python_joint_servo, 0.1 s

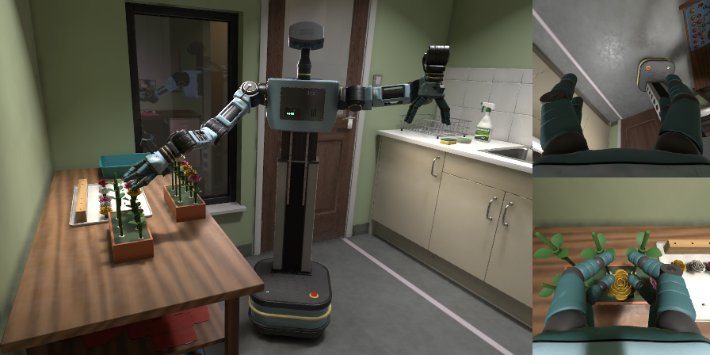R joints 45 29 -17 56 -15 -67 153, 660 -556 200, 42 -71 -56, -86 -50 0, 17, tips 19 -17 131, 19 17 131, -19 17 132, -19 -17 131. L joints 126 79 -99 94 -81 116 -73, 407 450 417, 0 0 -100, 0 -100 0, 112, tips 19 66 131, 19 -66 131, -19 -66 131, -19 66 131. Torso joints 750. Base. Camera 1769 -18 578, -95 -7 -29, -9 100 3
right.servo_j([0.791, 0.513, -0.295, 0.973, -0.264, -1.172, 2.670])
right.gripper.move(0.017)
right.move_thumb(0.019, -0.017, 0.131)
right.move_index(0.019, 0.017, 0.131)
right.move_middle(-0.019, 0.017, 0.132)
right.move_ring(-0.019, -0.017, 0.131)
left.servo_j([2.205, 1.384, -1.728, 1.647, -1.412, 2.025, -1.281])
left.gripper.move(0.112)
left.move_thumb(0.019, 0.066, 0.131)
left.move_index(0.019, -0.066, 0.131)
left.move_middle(-0.019, -0.066, 0.131)
left.move_ring(-0.019, 0.066, 0.131)
torso.move(0.750)
base.move(0.000, 0.000, 0.000)

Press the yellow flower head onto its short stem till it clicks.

right.servo_j([0.793, 0.516, -0.290, 0.986, -0.261, -1.182, 2.660])
right.gripper.move(0.018)
right.move_middle(-0.019, 0.017, 0.131)
left.servo_j([2.205, 1.386, -1.728, 1.648, -1.411, 2.026, -1.281])
